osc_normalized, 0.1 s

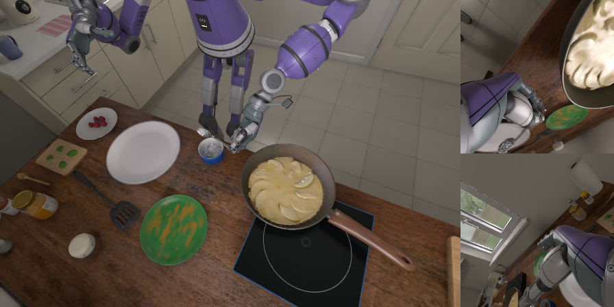R 461 -68 1195, 16 98 -11, 95 -18 -26, 96, tips 15 -12 123, 21 106 124, 4 106 125, -13 107 122. L 476 337 970, 96 -26 -6, 8 5 100, 0, tips 15 -39 124, 23 -52 125, 6 -51 126, -10 -43 56. Camera 777 532 1508, -44 -31 -85, -45 89 -9

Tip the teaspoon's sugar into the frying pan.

[0.000, 0.000, 0.000, 0.000, 0.000, 0.000, -1.00, 0.000, 0.000, 0.000, 0.000, 0.000, 0.000, 0.000, 0.000, 0.000, 0.000, 0.000, 0.000, -0.003, 0.018, 0.107, -0.009, 0.001, 0.014, 1.00, 0.000, 0.000, 0.000, 0.000, 0.000, 0.000, 0.000, 0.000, 0.000, 0.000, 0.000, 0.000]
